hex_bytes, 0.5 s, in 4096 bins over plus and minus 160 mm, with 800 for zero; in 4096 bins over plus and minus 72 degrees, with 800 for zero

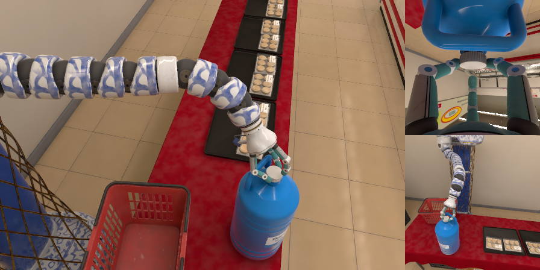R 233 760 555, 52 76 -39, 83 -33 46, 42, tips 0 -33 147, 29 18 147, -17 10 143. Camera 1194, 1 74 68, 100 -2 0

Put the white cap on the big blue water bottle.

81C7F2823800800800B7E80077881D883899835800800800
